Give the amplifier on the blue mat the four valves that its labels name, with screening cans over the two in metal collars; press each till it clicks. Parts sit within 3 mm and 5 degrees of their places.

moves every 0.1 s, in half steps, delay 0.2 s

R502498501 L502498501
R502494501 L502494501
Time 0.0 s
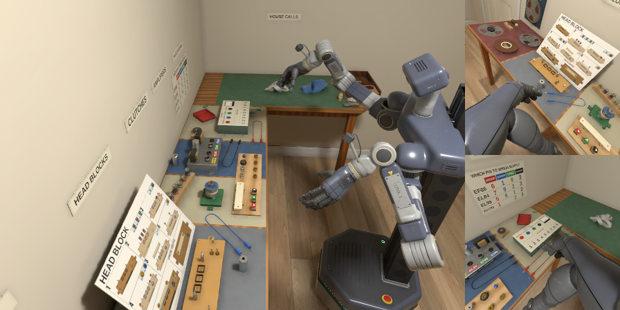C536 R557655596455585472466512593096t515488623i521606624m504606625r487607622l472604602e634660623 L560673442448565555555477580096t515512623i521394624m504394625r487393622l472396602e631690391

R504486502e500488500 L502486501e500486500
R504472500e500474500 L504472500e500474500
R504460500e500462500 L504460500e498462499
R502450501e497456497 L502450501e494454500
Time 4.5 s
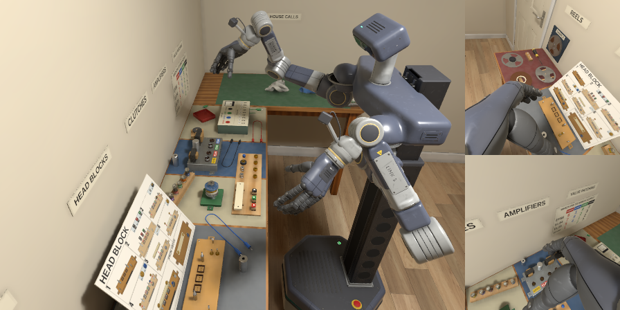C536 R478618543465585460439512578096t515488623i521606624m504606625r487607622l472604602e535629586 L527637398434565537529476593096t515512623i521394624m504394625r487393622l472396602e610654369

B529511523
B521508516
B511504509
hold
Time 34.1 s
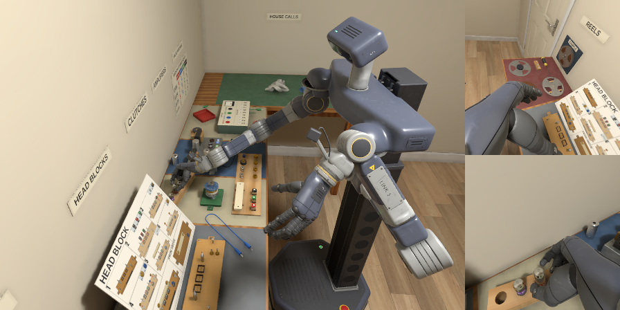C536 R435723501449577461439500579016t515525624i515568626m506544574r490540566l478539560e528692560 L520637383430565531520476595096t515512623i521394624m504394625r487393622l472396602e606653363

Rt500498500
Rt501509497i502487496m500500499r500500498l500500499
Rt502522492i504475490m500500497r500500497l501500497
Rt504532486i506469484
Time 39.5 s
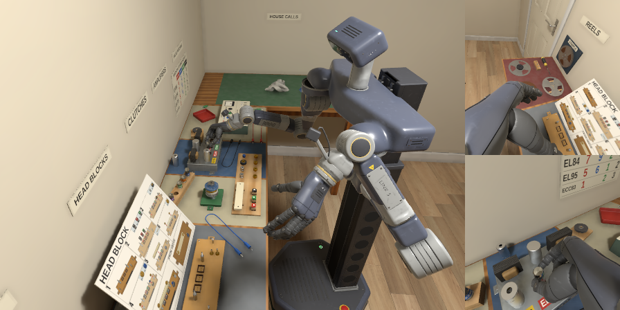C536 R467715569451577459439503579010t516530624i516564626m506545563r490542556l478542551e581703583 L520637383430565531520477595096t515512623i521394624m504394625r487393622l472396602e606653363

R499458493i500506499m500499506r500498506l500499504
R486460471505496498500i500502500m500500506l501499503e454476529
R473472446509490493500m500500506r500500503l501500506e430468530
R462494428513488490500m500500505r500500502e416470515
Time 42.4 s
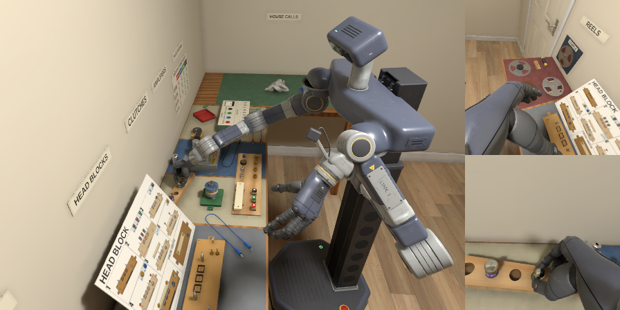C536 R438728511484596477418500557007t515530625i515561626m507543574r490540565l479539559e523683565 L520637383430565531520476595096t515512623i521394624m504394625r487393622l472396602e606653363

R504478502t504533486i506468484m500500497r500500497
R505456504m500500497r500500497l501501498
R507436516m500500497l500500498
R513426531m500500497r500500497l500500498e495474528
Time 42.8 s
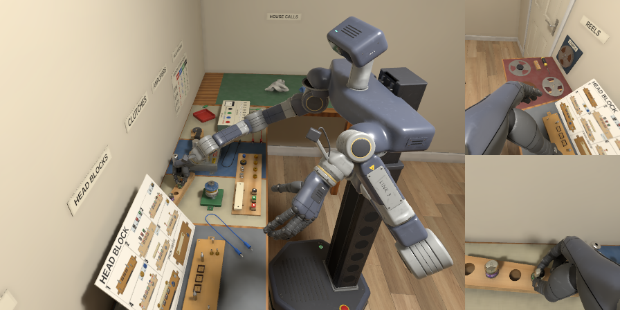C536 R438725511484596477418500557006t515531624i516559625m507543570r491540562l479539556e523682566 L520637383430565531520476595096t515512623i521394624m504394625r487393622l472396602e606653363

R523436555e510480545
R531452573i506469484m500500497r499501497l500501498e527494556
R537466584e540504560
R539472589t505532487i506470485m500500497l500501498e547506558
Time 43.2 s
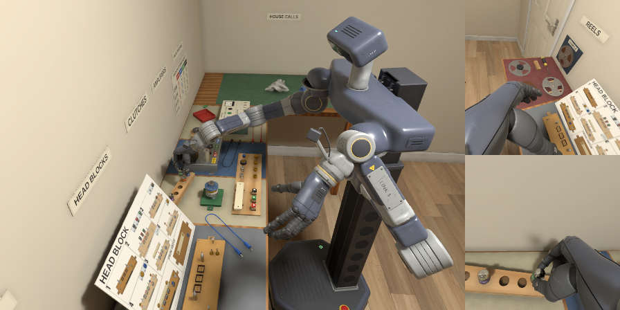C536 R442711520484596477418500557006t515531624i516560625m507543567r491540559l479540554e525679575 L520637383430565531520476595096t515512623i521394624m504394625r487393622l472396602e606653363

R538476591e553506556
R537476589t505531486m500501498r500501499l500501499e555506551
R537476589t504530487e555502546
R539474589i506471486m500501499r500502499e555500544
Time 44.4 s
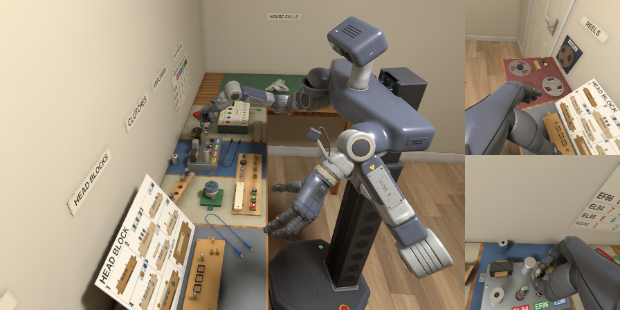C536 R466699577484596477418500557006t515531624i516560625m507545563r490543556l478542551e565683601 L520637383430565531520477595096t515512623i521394624m504394625r487393622l472396602e606653363

R505564509e523530481
R504544502
R502520501
hold
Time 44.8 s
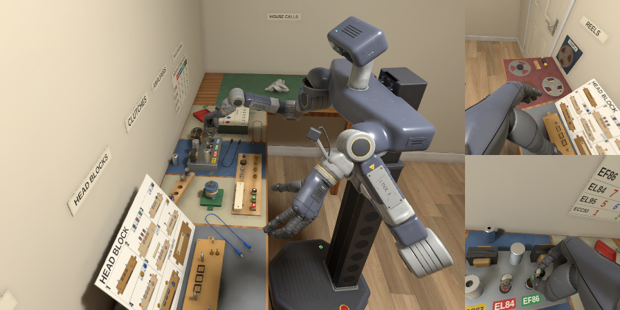C536 R468713583484596477418500557006t515531624i516560625m507545563r490543556l478542551e571690597 L520637383430565531520477595096t515512623i521394624m504394625r487393622l472396602e606653363

hold
hold
R500504500499500497500
R498508499496500494500
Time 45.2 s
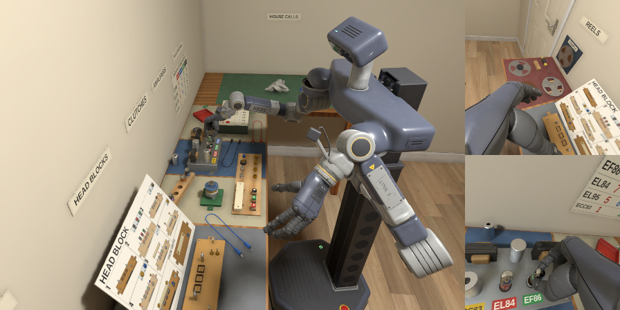C536 R468714583484596477418500557006t515531624i516560625m507545563r490543556l478542551e571690597 L520636383430565531520477595096t515512623i521394624m504394625r487393622l472396602e606653363

R498514499
R500516500
R502518501
R504518502
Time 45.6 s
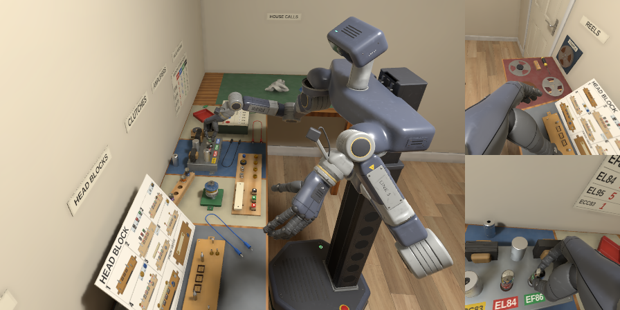C536 R467717583487596475418503557006t515531624i516560625m507545563r490543556l478542551e570690596 L520637383430565531520477595096t515512623i521394624m504394625r487393622l472396602e606653363

R504518500
R505522498
R505528498
R505530498
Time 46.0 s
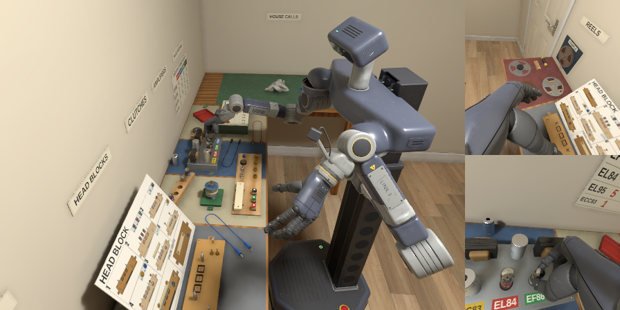C536 R467719583485596475418502557006t516531624i516560625m507545563r490543556l478542551e571692595 L521636383430565531520477595096t515512623i521394624m504394625r487393622l472396602e606653363

Rt502530487i506470485
Rt502532486i506469484
R503524497i507468484
Ri506468484
R503522497t502525490i505475489
R503512499t501509498i502491498
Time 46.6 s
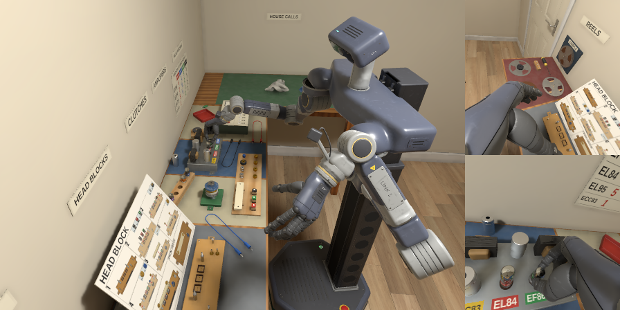C536 R468720583485596476418501557006t516532624i515560625m507545563r490543556l478542551e572693595 L521637383430565531520476595096t515512623i521394624m504394625r487393622l472396602e606653363

R502502501t500499500i500501500e494490509
R502500501t500498500i500502500
R502498501t500497500i500503500
R503490499t500497500i500504500
R503482499t500488500i500512500m500499505r500500503l501498502
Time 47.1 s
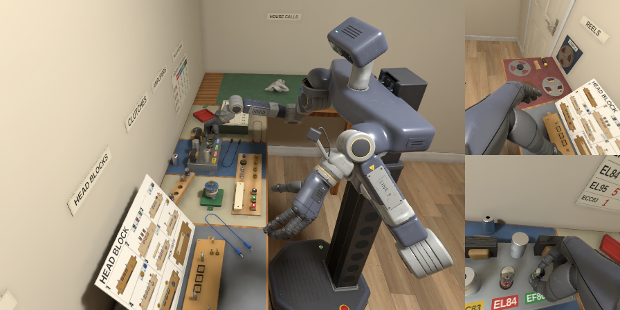C536 R468720583487596475418503557010t516529624i516563626m507545563r490543556l478542551e571691596 L520637383430565531520477595096t515512623i521394624m504394625r487393622l472396602e606653363

R503468499t499489500m500499506r500499504l501498503
R498454499t499492500m499500507r500498507l501498506
R484444491497502501500m499500506r500499504l500499505
R464442481494504504500m500500505r500501503
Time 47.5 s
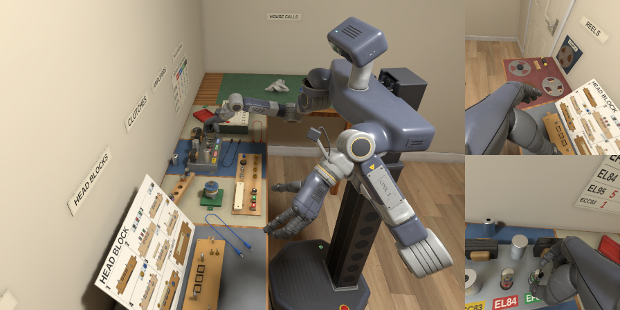C536 R468715583487596475418503557025t516519624i516574626m507544568r490542559l479540554e569689598 L520636383430565531520477595096t515512623i521394624m504394625r487393622l472396602e606653363

R443470470492506510500r500500502l500500502e449482499
R427502462488506513500m500500502r500500502e448496485
R422520459488506513500t500501500l500500502e448506474
R422526459488508513500r500499501e448508468
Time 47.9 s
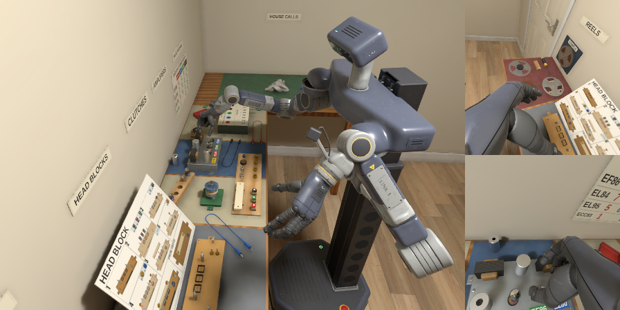C536 R458707578481594471419502559028t515517624i516575626m506544573r490541564l478539558e558685597 L520636383430565530520477595096t515512623i521394624m504394625r487393622l472396602e606653363

R422526457488508514500r500499501e449508466
R424528458488506514500r500499501e452508465
R433540464488506513500l501500500e459510464
R445552471492506510500e467512465
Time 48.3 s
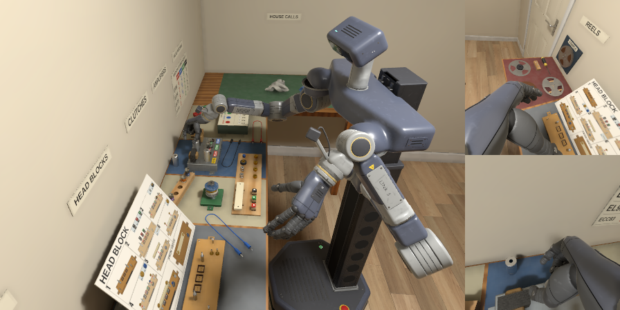C536 R439712568472589464422501563027t515518624i516575626m506544574r490540565l478539560e547687590 L520637383430565531520477595096t515512623i521394624m504394625r487393622l472396602e606653363

R464558477495504507500e480514470
R480556481
R490544487
R493528491
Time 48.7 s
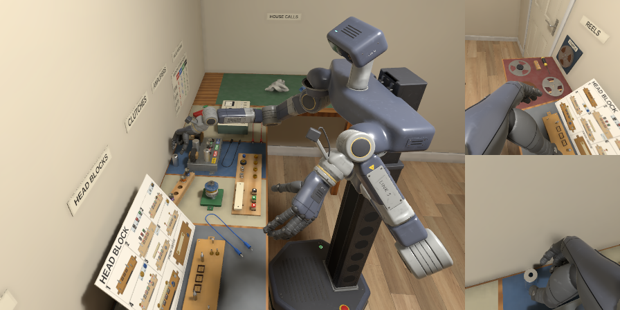C536 R428723561466585460424501565027t515518624i516575626m506544574r490540566l479539560e542689584 L520636383430565531520477595096t515512623i521394624m504394625r487393622l472396602e606653363

R496514494
hold
hold
hold
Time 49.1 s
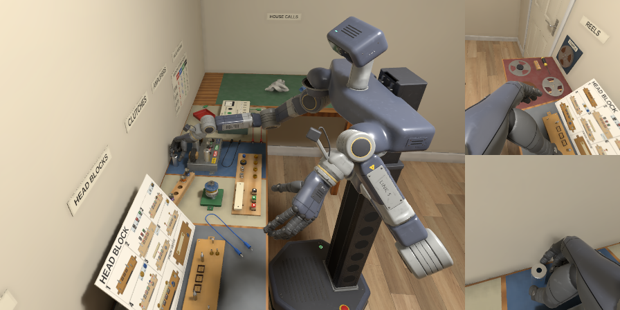C536 R427729559466585460424500565027t515518624i516575626m506544574r490540566l479539560e541690582 L520637383430565531520477595096t515512623i521394624m504394625r487393622l472396602e606653363

R502496501t500508500i500491500
Rt500512500i500488500
Rt500512500i500487500
Rt500511500i500494500
Rt500502499i500495498
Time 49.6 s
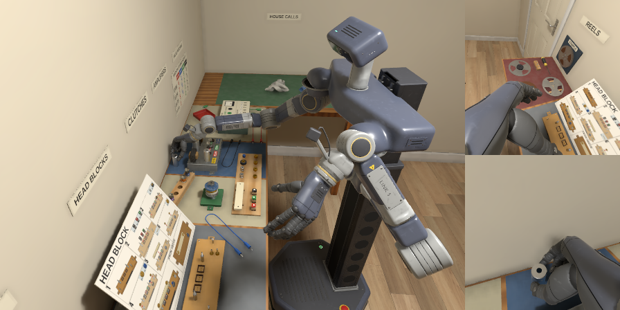C536 R426728559465585460424500565014t515526625i515566626m506544574r490540566l479539560e541690582 L520637383430565531520477595096t515512623i521394624m504394625r487393622l472396602e606653363

Rt500507497i501489496m500500498r500500498l500500498
Rt501512496i503484495m500500497r500500497
R502494501t501514496i502486496m500500497r500500497l501500497
R502476501t501516496i502486496m500500497r500500497
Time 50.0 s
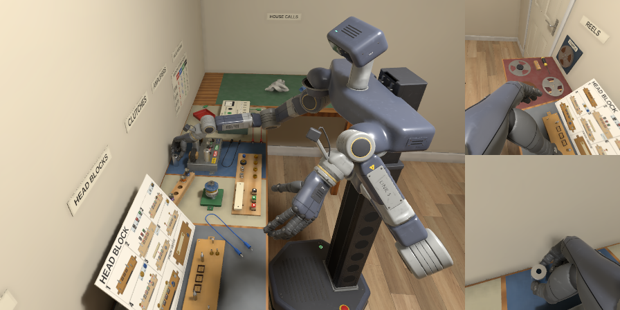C536 R426728559465585460424500565013t515526624i515564625m506544572r490540564l479539558e541690582 L520637383430565531520477595096t515512623i521394624m504394625r487393622l472396602e606653363

R504452502m500500497r500500497l501501497
R509430504500502500500m500500497r500500497
R516418509e497476523
R530418517500506500500t502515496m500500497r500501497l500500498e508478529
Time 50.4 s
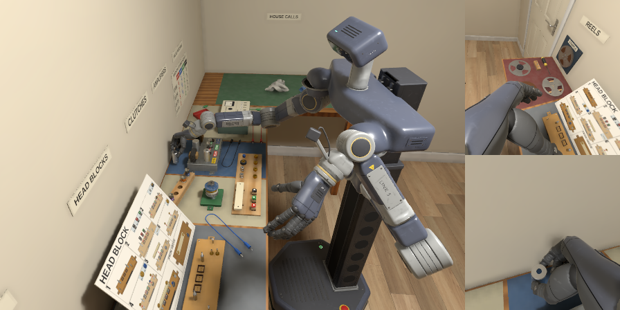C536 R427719560465585460425500566013t515526624i515564625m506544569r490540560l479540555e541688584 L520637383430565531520477595096t515512623i521394624m504394625r487393622l472396602e606653363

R548426524500510500500e521488528
R566440534500514500500e537502526
R578454543500516500500m500500497r499501498l500501498
R585466546498516499500
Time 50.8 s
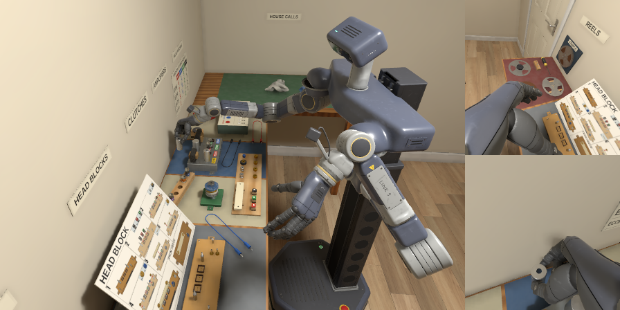C536 R437703565462585463430499571013t515527624i515564625m506544566r491541558l479540553e546686590 L520636383430565531520477595096t515512623i521394624m504394625r487393622l472396602e606653363

R588470549498518499500e560518516
R590472550501518498500e561516514
R587478546501518498500m500501499r500502499l500501499e559518509
R577500540500516500500e560526496
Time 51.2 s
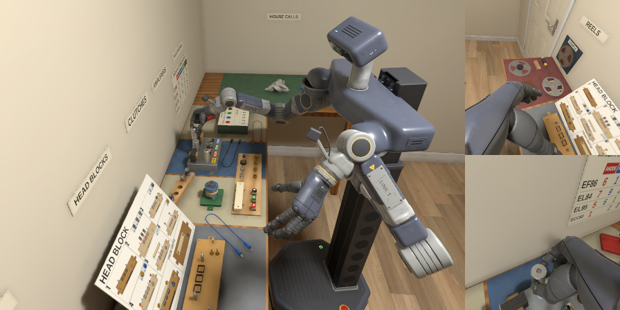C536 R455696576457585468440500580013t515527624i515564625m506544563r490542556l479541552e559690593 L520636383430565531520477595096t515512623i521394624m504394625r487393622l472396602e606653363

R563526532500512500500e561532484
R537538520499508497500
R514536508
R502524501500500500500
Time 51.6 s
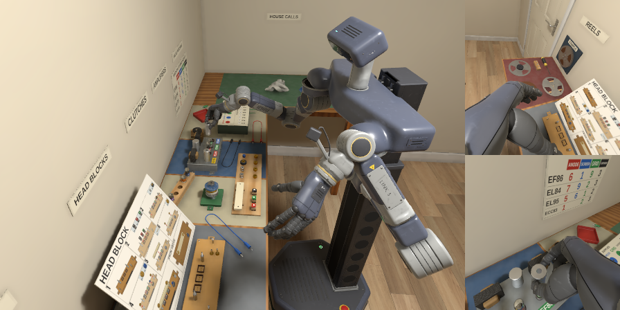C536 R468700583455585473448500586013t515527624i515564625m506545563r490543556l478542551e571696591 L520636383430565531520477595096t515512623i521394624m504394625r487393622l472396602e606653363

R500508500
hold
hold
R503506503
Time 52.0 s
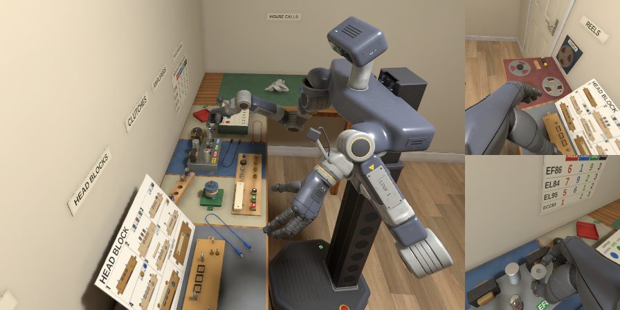C536 R468702583455585473448500585013t515527624i515564625m506545563r490543556l478542551e573698589 L520637383430565531520477595096t515512623i521394624m504394625r487393622l472396602e606653363

R502516505
R500526504
R501534503
R502538501
R502536501e514512486
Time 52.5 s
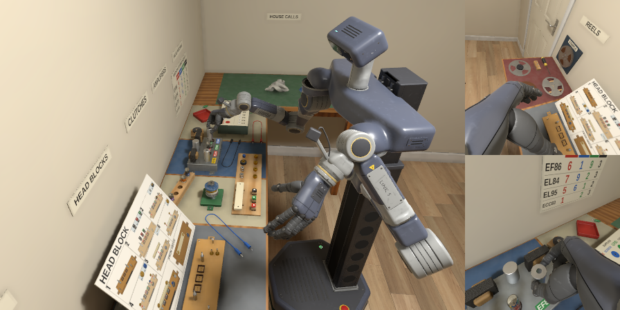C536 R468707583455585472448500585013t515527624i515564625m506545563r490543556l478542551e575700586 L520637383430565531520477595096t515512623i521394624m504394625r487393622l472396602e606653363

R503530499e512508492
R502524501
R502520501
R502518501
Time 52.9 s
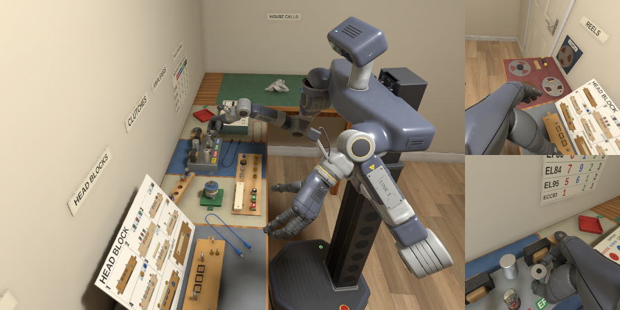C536 R468714583455585472448500585013t515527624i515564625m506545563r490543556l478542551e578703584 L520637383430565531520477595096t515512623i521394624m504394625r487393622l472396602e606653363

hold
R502502501
hold
R502500501
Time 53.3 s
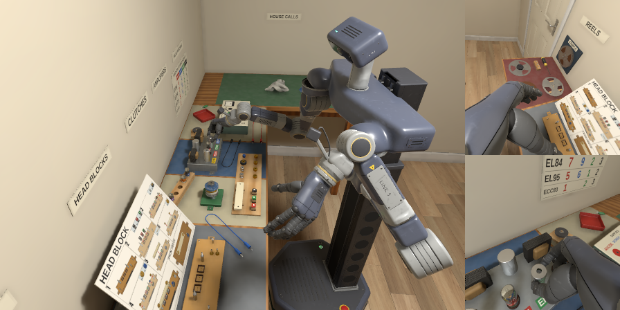C536 R468717583455585472448500585013t516527624i515564625m506545563r490543556l478542551e578704582 L520636383430565531520477595096t515512623i521394624m504394625r487393622l472396602e606653363

Rt500511497i501489497
R502498501t500504499i500496499
R503496503t500499500i500501500
Rt500498500i500502500
R502492501t500497500i500503500
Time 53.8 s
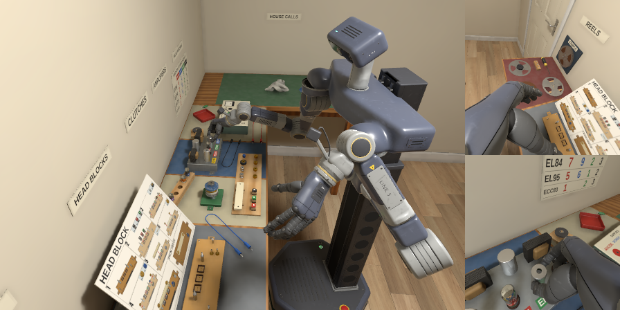C536 R468717583455585473448500585015t515526624i515565625m506545563r490543556l478542551e578704582 L520637383430565531520477595096t515512623i521394624m504394625r487393622l472396602e606653363

R502478501t500496500i500504500
R503466497t500493500i500509500m500499505r500498504l500498504
R511468485t500495500m500499506l500499503
R516480472m500500506r500498507l501498506
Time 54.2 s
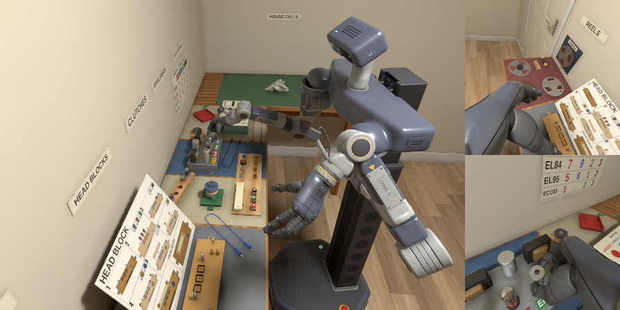C536 R468714584455585473448500586020t515522624i515569626m506545563r490543556l478542551e577703584 L520637383430565531520477595096t515512623i521394624m504394625r487393622l472396602e606653363

R517490470m500500506r500500504l501500503e504504495
R515498474m500500505r500500502l500500503
R512508487m500499504r500500502l500500502
R506516496
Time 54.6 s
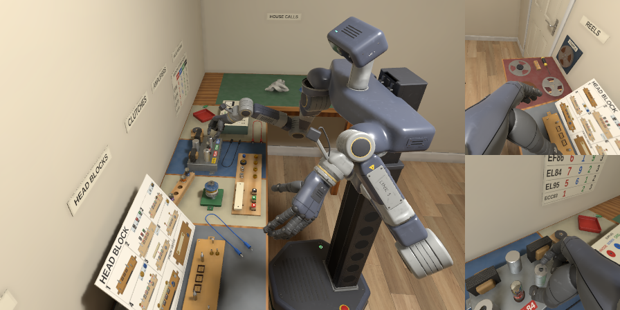C536 R471710578455585473448500585027t515518624i515576626m506544571r490541562l479540557e578704583 L520637383430565531520477595096t515512623i521394624m504394625r487393622l472396602e606653363

R504522500r500500502
R505524498r500500502l501500501
R505532493
R502540494r500499501
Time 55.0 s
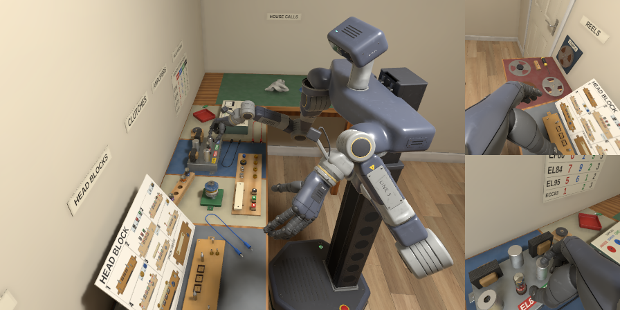C536 R472713577454584473448499586027t515518624i516576625m506543574r490541564l478540558e580706579 L520636383430565531520477595096t515512623i521394624m504394625r487393622l472396602e606653363

R502538496l500499501
hold
Ri496497500
Ri495496500
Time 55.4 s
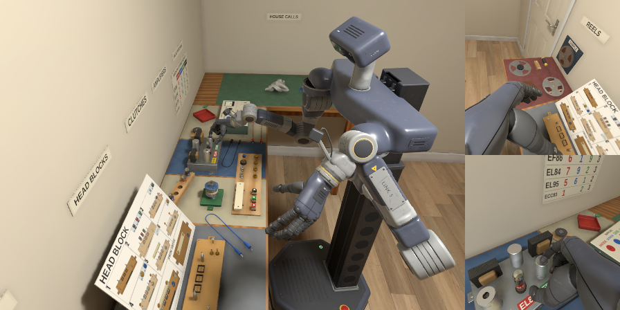C536 R473714576451584475448495585028t515518624i518578625m506543574r490540566l479539560e582707577 L521637382430565531520476595096t515512623i521394624m504394625r487393622l472396602e606653363

R496532498t500504500i496501500
R500514500i497497500l500500499e491490518
R503496503t500507499i498494499m500500498r500501498l500501498e484484528
R500486504t500506499i498492499m500500497r500500497l501500497e483484526
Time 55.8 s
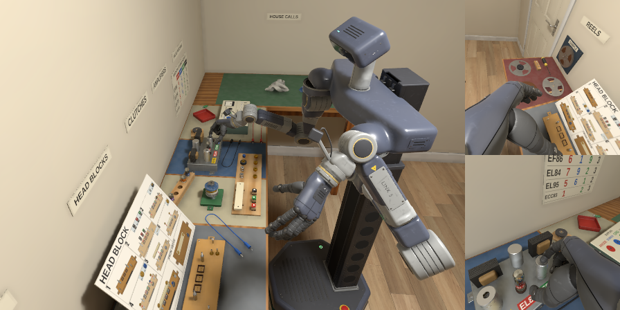C536 R473713576452584475448496585026t515520624i517579625m506543574r490540566l479539560e582707578 L521637383430565531520476595096t515512623i521394624m504394625r487393622l472396602e606653363

R502476501t500506499i499491499m500500497r500500497l501500497
R502462494t500507499i500492499m500500497r500500497l501500497
R497458486497500501500t501507499i501492499m500500497r500500497
R479474461497502503500t500494501i500503501m500500502r500500502l500500502
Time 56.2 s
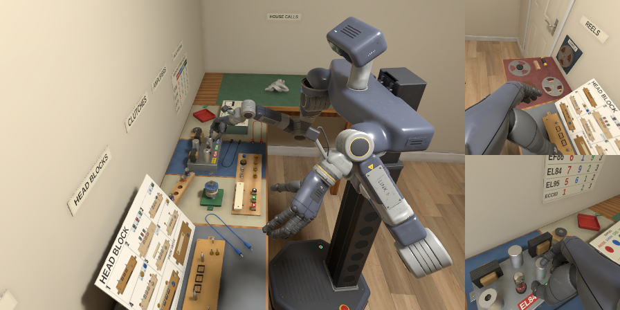C536 R473709576455585473448500585014t515528623i516569624m506543570r490540562l479539556e578704582 L520636383430565531520477595096t515512623i521394624m504394625r487393622l472396602e606653363

R461496437498506506500m500500502r500499503l500499503e447494498
R454508423498506506500i499506501r500500502
R453512418497506507500m500500503r500500502l500500502
R456514417495506507500
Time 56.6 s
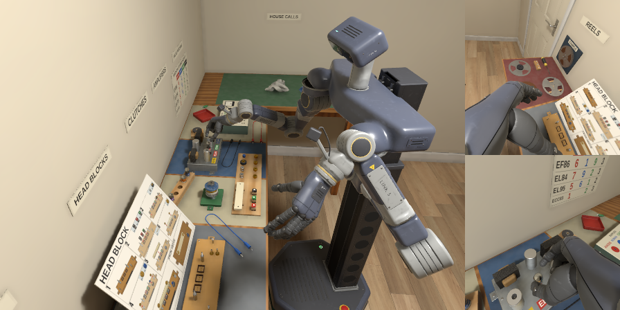C536 R465706564451583472451500587020t515523624i516571625m506543571r490539564l479538558e567702582 L520636383430565530520477595096t515512623i521394624m504394625r487393622l472396602e606653363

R456514417495506507500t500499500e441496476
R454514416496506509500r500501501e438490477
R455518419497506507500
R460530428497504507500
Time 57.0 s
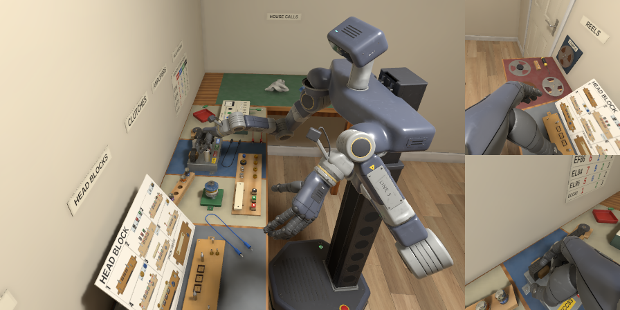C536 R455709545446579472455500589021t515522624i515573625m507543574r490540566l479539559e554702577 L520636383430565530520477595096t515512623i521394624m504394625r487393622l472396602e606653363

R467542443498504506500
R478552465498502504500
R485556485e500506489
R491546496
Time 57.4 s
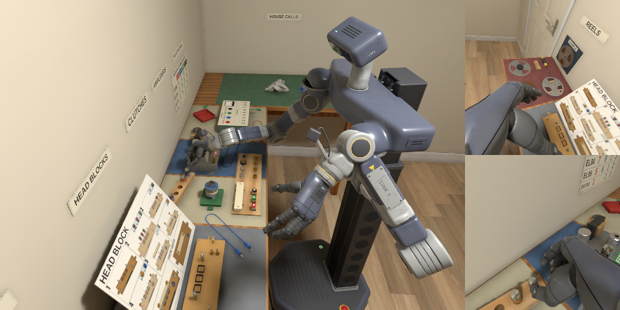C536 R447718532442577473457500591021t515522624i515573625m507543574r490540566l479539559e546702569 L520637383430565531520476595096t515512623i521394624m504394625r487393622l472396602e606653363

R494530500
R498516499
R500504500
hold
